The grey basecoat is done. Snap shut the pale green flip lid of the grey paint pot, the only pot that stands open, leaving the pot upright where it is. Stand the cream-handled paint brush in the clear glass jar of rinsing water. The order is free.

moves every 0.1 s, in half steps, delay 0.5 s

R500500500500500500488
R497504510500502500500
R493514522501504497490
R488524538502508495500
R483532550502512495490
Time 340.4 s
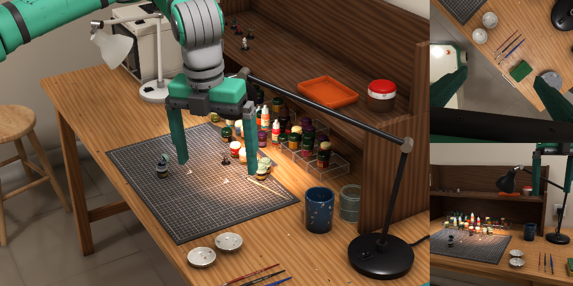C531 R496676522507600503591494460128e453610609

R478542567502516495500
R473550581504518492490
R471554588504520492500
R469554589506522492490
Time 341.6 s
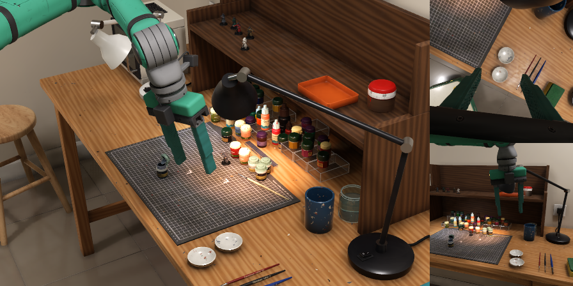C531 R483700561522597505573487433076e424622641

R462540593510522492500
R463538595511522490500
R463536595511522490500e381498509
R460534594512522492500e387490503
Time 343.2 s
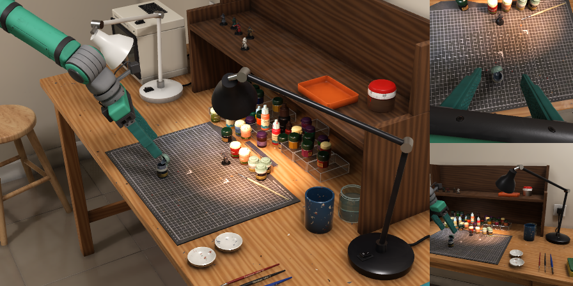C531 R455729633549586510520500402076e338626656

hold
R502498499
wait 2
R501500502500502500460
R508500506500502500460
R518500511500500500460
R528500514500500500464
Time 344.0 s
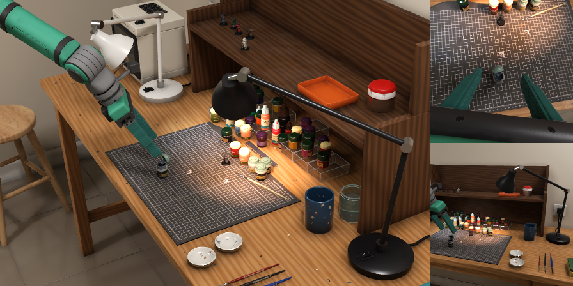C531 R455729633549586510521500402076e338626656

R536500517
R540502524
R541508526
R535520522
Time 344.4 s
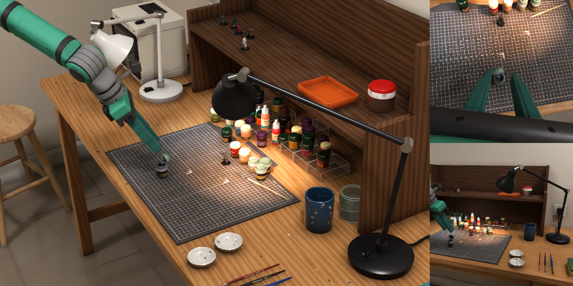C531 R456729633549586510520500402036e338625656

R525530517
R509534508e513524502
R497530497
R489518491
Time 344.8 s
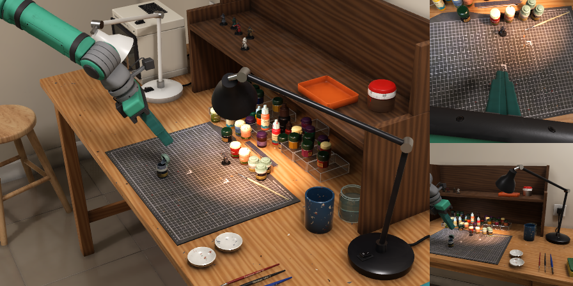C531 R464730638549587510520500402000e345625657

R485506493
R486502490
R488502489
R488502489
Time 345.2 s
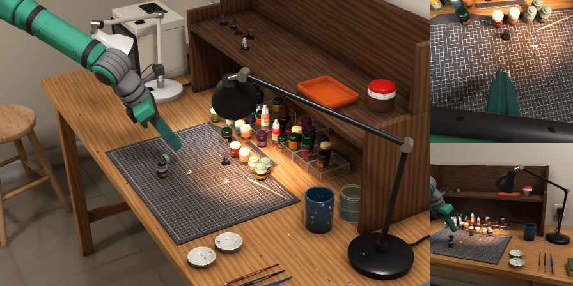C531 R468736641549587510520500402000e351629658

R486502490
R487502492
R489502493
R491504492
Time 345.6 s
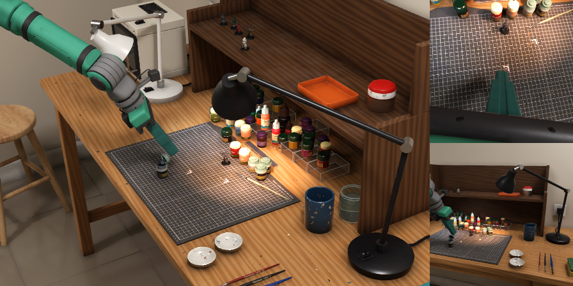C531 R466738639549586510520500402000e348632658

R492504494
R494504494
R494506496
R497508497
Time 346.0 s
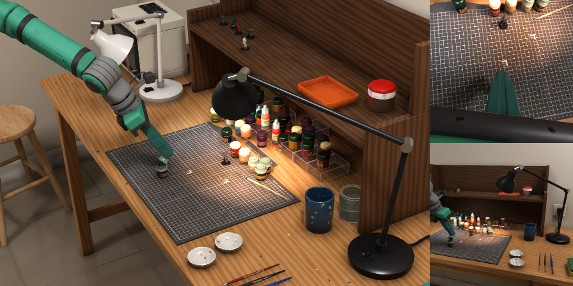C531 R463738637549586510520500402000e345634657

R498508494
R497508492
R495512498
R497516503e506504500
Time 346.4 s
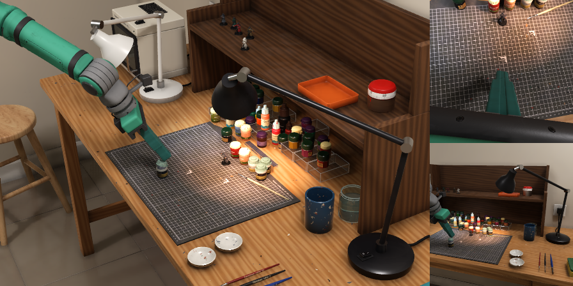C531 R461739636549586510520500402000e344635657

R499518503
R497520499
R499522498
R501524496
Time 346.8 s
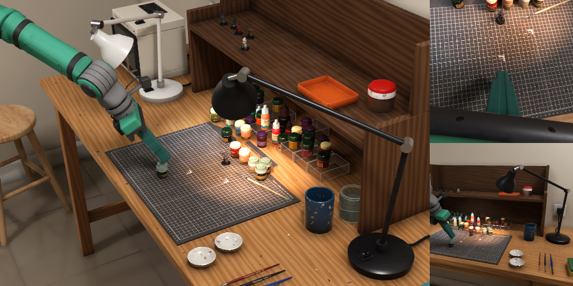C531 R461740634550586510520500402000e343637657

hold
R501522497
hold
hold
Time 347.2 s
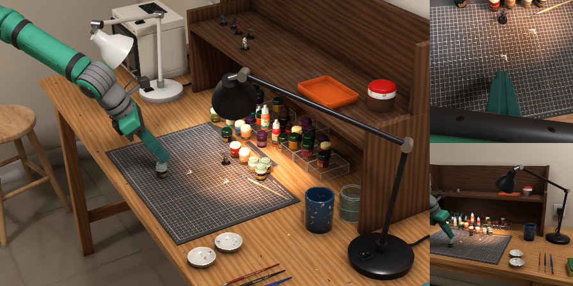C531 R460740635550586510520500402000e342636657

hold
R501526496
R501530496
R501532497
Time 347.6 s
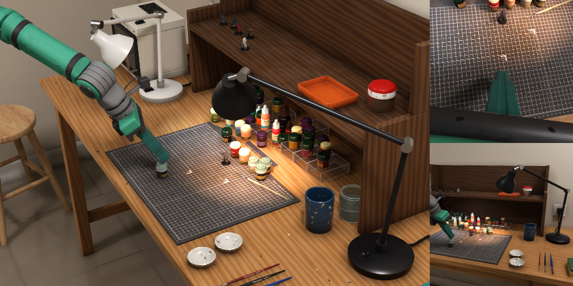C531 R460740635550586510520500402000e342637657

R501534497
R501536496
R501538496
hold
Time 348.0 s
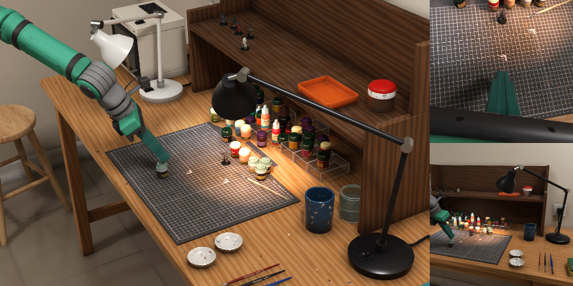C531 R460740635550586511520501402000e342637657

hold
R499540498
R499544498
R501546497498498505500
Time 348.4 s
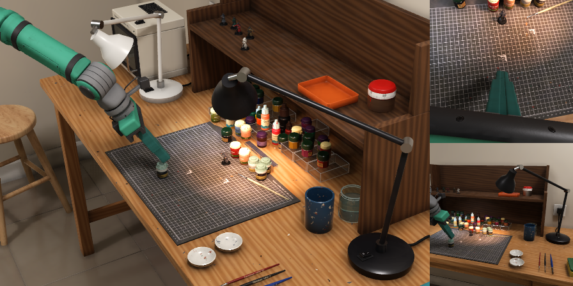C531 R460740635551586511520501402000e342637657

R501548497
hold
R502548499
hold
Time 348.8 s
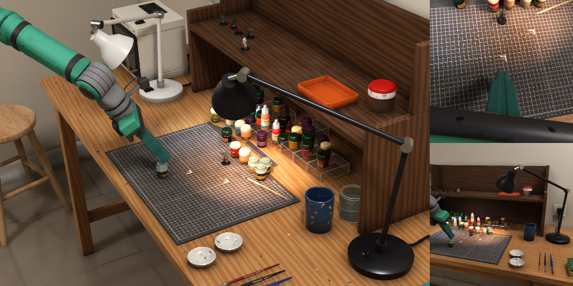C531 R460740635551585511519501402000e342638657

hold
R500520500
R500494500e515476506
R502478499
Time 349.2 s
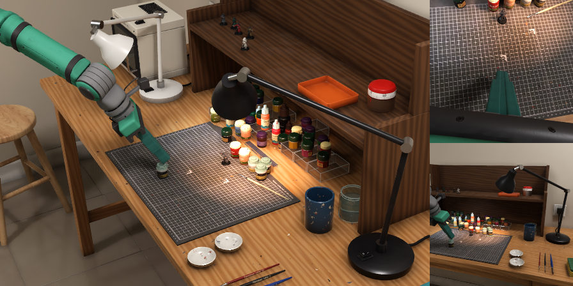C531 R460741635551585511520501402000e342638657

R508470497501502502526
R525476492502510506500
R547484482505518509500
R569496474509528514500e620450510
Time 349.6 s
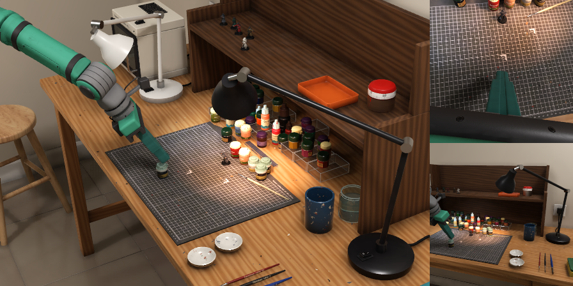C531 R460740635550586510520500402000e342638657

R586506468510534516500e649446502
R596508465510536518500
R594508466510538518500
R596508467508540516500
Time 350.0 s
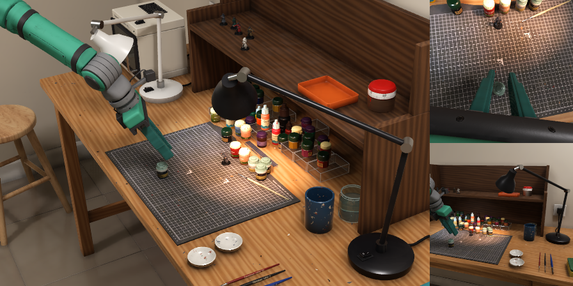C531 R463736634548587509517501401026e347631658

R597508469506540517500
R598506473503542516500
R599506474501542515500
R595508474500540513500
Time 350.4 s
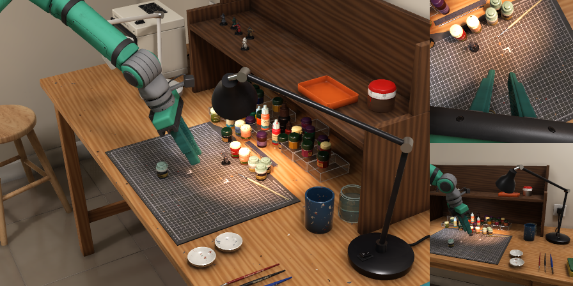C531 R483737627538592505489510401026e377620658

R587508470500538513500
R571506472503532509500
R555506470506524506500
R536504477507516502500
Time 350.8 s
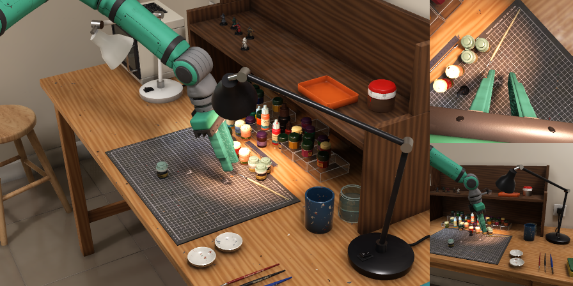C531 R505738620526596498457510410026e406618650

R524504483504510501500
R510502492
R503500497502502499500
hold
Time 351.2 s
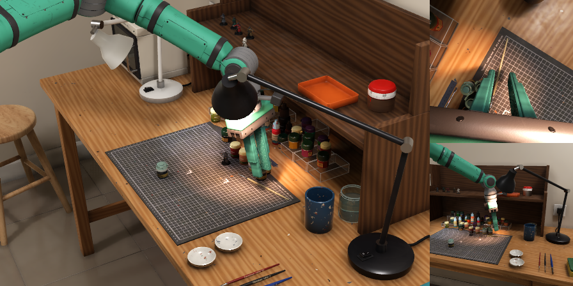C531 R522740614516598493435505424026e425627640

hold
hold
hold
hold
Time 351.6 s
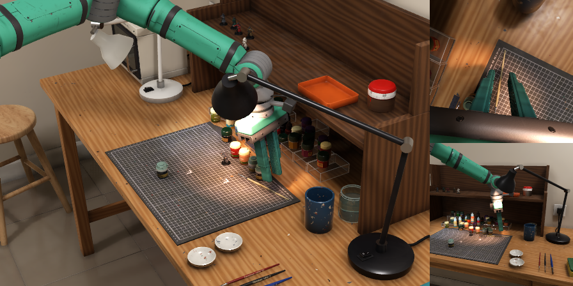C531 R527741610515599495430507429026e432629635

hold
R498500501
hold
hold
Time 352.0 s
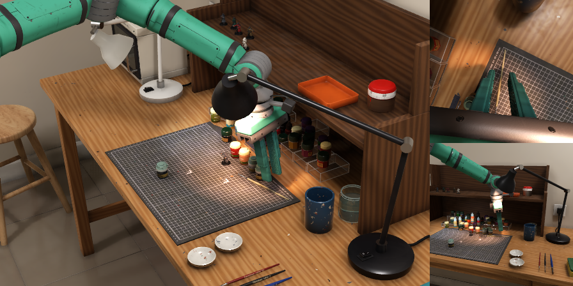C531 R527741610515599495429507429026e432628635

hold
R504512499
R507526496
R506536494500502500500
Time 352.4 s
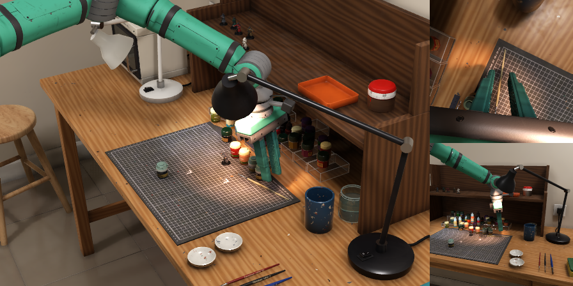C531 R527741611515599495430507429026e431628636

R506536494
R507534496
R503526497
R502518499
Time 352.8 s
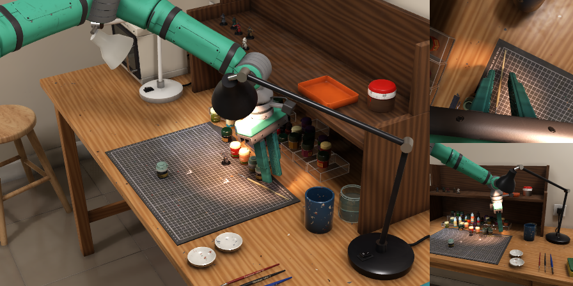C531 R527743610515599495430507429026e432629635

R500510500
R500504500
R500504500500500500474
hold
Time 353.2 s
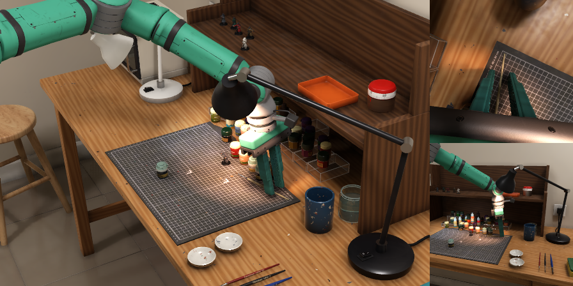C531 R529750609515599495429507430026e434635633

hold
R501504504
hold
hold
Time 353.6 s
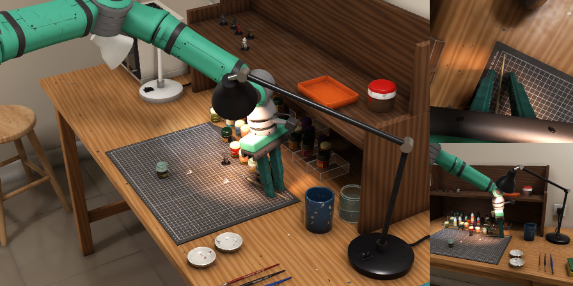C531 R529752609515599495429507430026e435636633

hold
R499488503
R499470498499502498500
R497456484488504496500
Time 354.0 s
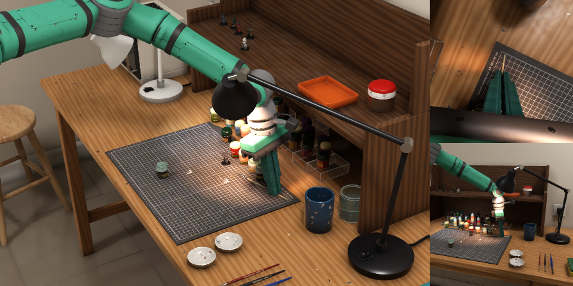C531 R529752609514599495429507430003e435637632

R495450472478504491500
R500448456469508483500
R508448442462512477500
R525448445464514468500
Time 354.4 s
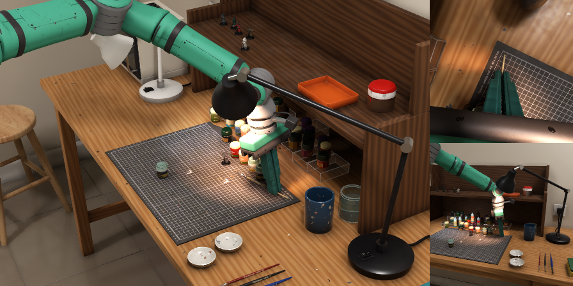C531 R529751609515599495429507430003e434636633

R539448453472514461500
R546454467477514457500
R545460484483512455500
R541466496486512452500
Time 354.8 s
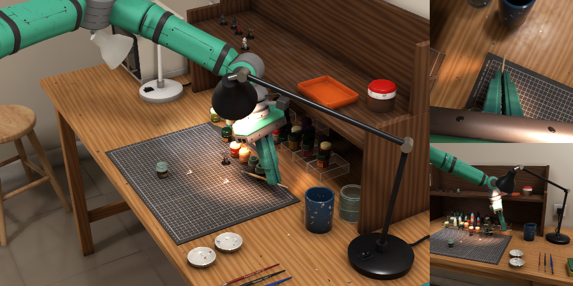C531 R528739602523594477426502433003e426635639

R535472503489510451500
R530478502491510450500
R527484497494510451500
R525488487496508451500
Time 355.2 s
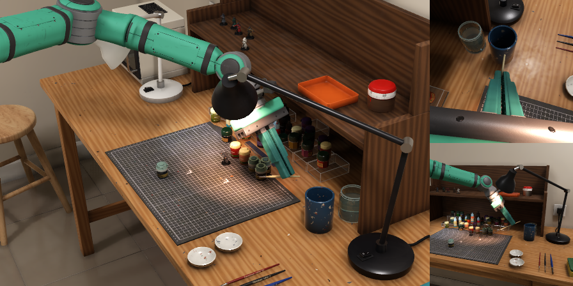C531 R537729593545577455421511440003e415647645

R526488476498506450500
R523488462498506450500
R522484452500504449500
R520474449500502449500
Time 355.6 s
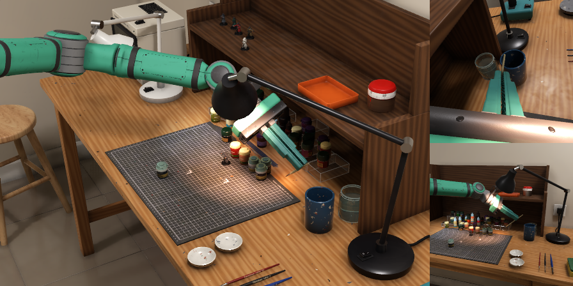C531 R544723593564553445424536446003e404668644

R519466445500500451500
R518462437501500453500
R518462424499500460500
R516472425496500476500
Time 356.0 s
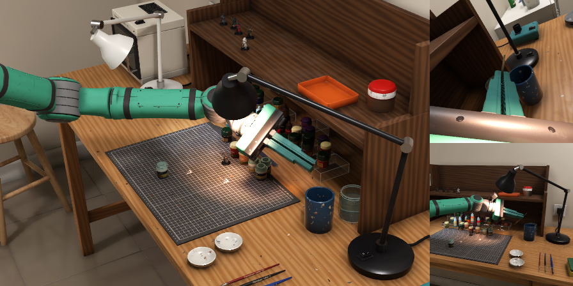C531 R550720586576526441440561449003e399693632

R513484432493500492500
R510492448494502500500
R507498464497502503500
R502500482
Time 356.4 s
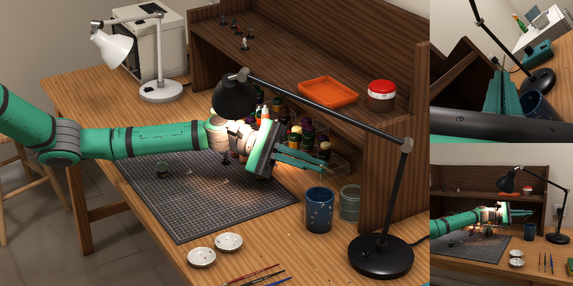C531 R554712573580498440464578449003e400712613

R501500496499500503500
hold
hold
R504502507497502503500
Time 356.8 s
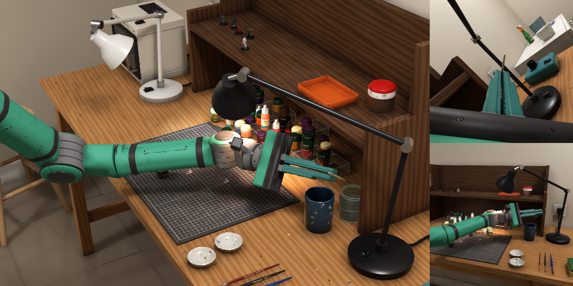C531 R556709562580490440469579446003e403717603

R508506512494504508500
R510512516490506514500
R512516517487506517500
R517518524486508520500
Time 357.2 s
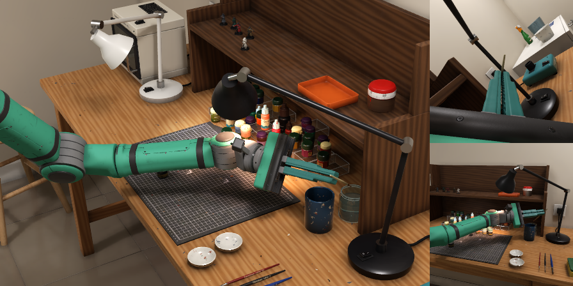C531 R557709559580491440468578446003e403717603

R517520526484510522500
R520522527484510522500
R519522525484510522500
R517518524484508520500
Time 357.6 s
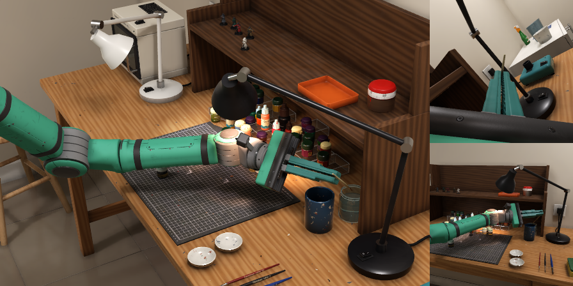C531 R558711561578493438462573443003e406715605

R514516523485506518500
R513514519488506515500
R509510514492506513500
R507506508495504510500
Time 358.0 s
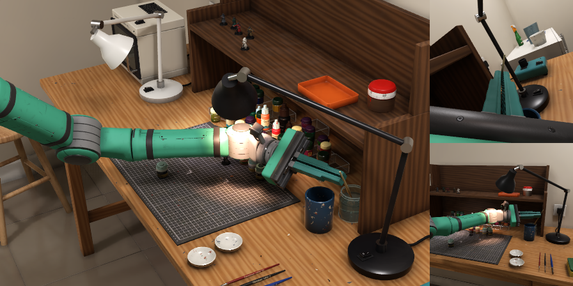C531 R562715567575497433447558438003e413708609

R504504507498502505500
hold
hold
hold
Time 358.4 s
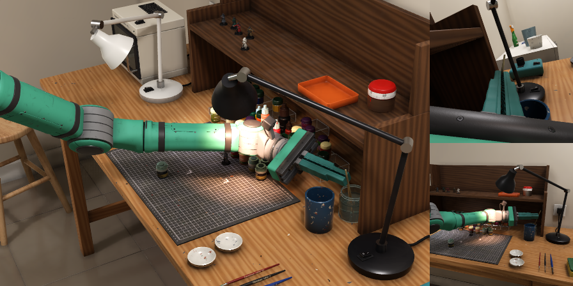C531 R566719572570500429435542436003e420702609

R500500500500500500529
hold
hold
hold
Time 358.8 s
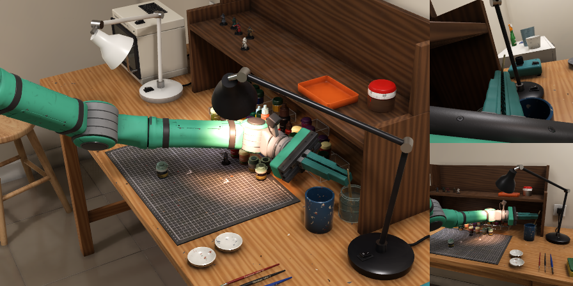C531 R567720573569501428433538436003e423700610

hold
hold
R494500506
R485500518
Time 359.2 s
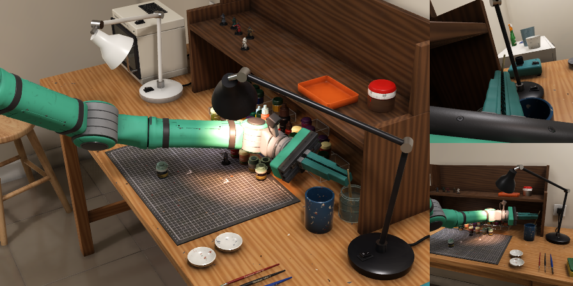C531 R567720573569501428433538436003e423700610

R472498529
R462498538
R458494544
R459490541e461502528
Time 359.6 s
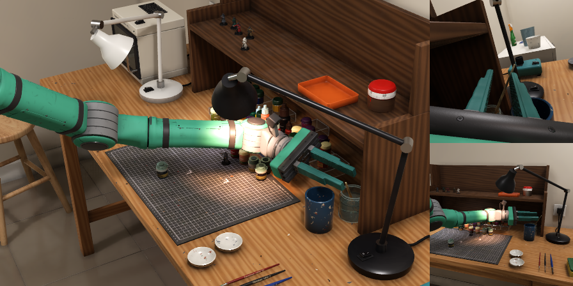C531 R566720573569501428433539436032e423700610

R466488535e469498526
R475490526
R486494513
R493498504
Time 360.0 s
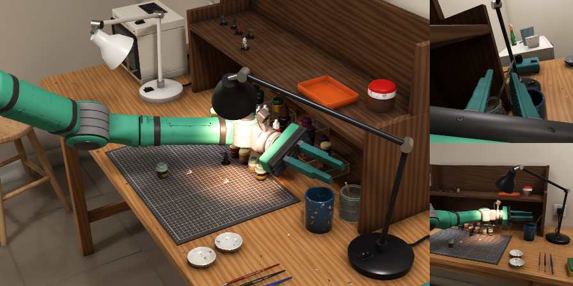C531 R560719580569501428433539436032e418701613

R498500501
hold
hold
hold
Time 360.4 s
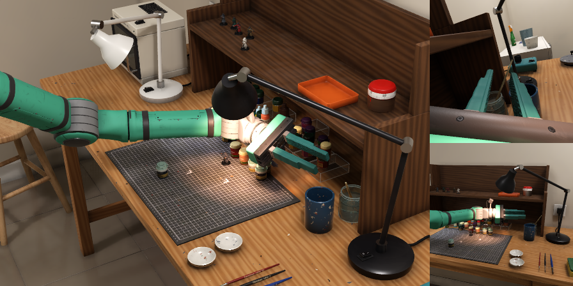C531 R553717587569501428433539436032e410702618

hold
hold
hold
hold
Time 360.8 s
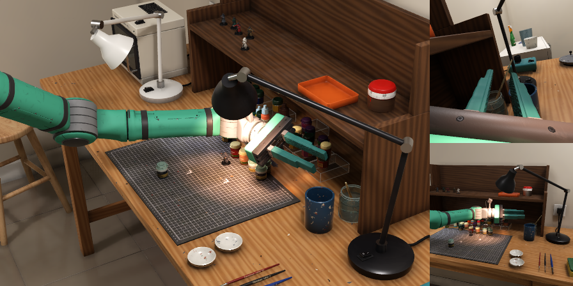C531 R553717587569501428433538436032e410702619

hold
hold
hold
hold
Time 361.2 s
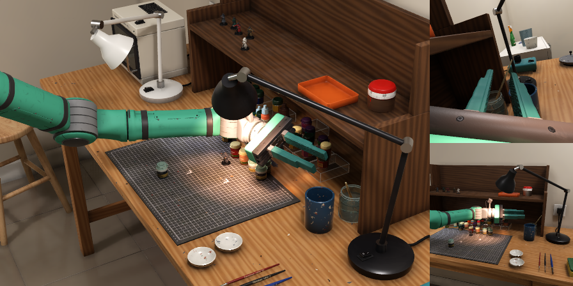C531 R553717587569501428433538436032e410702619

hold
hold
hold
hold
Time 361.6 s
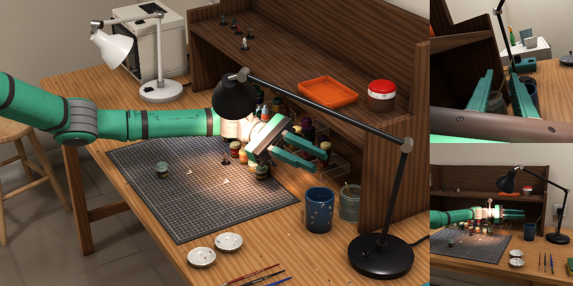C531 R553717587569501428433539436032e410702619

hold
hold
hold
hold
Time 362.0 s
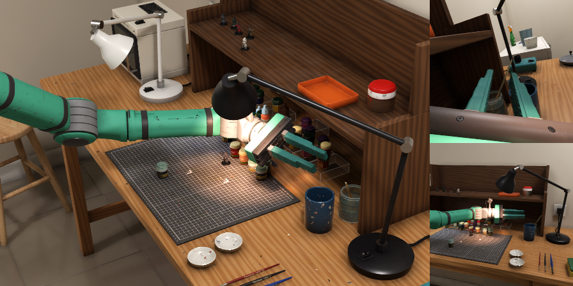C531 R553717587569501428433539436032e410702619

done
